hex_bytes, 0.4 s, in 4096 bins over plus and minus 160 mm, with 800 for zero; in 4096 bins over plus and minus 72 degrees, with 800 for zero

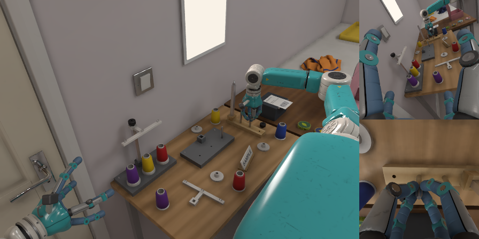R 278 748 1047, 0 100 0, -4 0 100, 8, tips 0 -10 124, 11 0 124, 0 11 124, -12 0 124. L -234 496 442, 57 11 82, 79 -33 -51, 126, tips 0 73 123, 73 0 123, 0 -73 123, -73 0 123. Base. Camera 821, -3 58 82, 100 5 0

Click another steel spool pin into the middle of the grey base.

82C7D3669800800800FFF8008DF75C6CA80070E8006BD6FB93C800706800800800800800800000800800800800800800800800800800800800800800800
